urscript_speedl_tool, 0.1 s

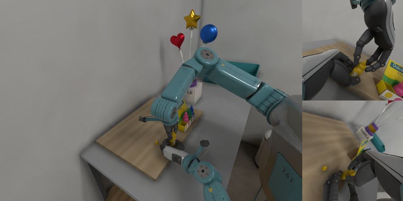R 57 471 492, 5 100 -4, 38 2 93, 20, tips 14 29 124, 24 60 124, 7 66 126. L 56 509 484, 7 33 94, 100 0 -8, 26, tips 13 -24 124, 20 -65 126, 4 -65 125. Base. Camera 555, -4 51 86, 100 7 0

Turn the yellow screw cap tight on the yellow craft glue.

speedl(in_tool([0.000, 0.000, 0.000, 0.00, 0.00, 0.00]), a=5) # right
rq_move(172) # right
set_thumb([0.000, 0.000, 0.000]) # right
set_index([0.002, 0.019, 0.010]) # right
set_middle([0.000, 0.000, 0.000]) # right
speedl(in_tool([0.000, 0.000, 0.000, 0.00, 0.00, 0.00]), a=5) # left
rq_move(143) # left
set_thumb([0.010, 0.052, 0.000]) # left
set_index([0.010, -0.048, 0.000]) # left
set_middle([0.000, -0.050, 0.000]) # left
set_base([0.000, 0.000, 0.00])
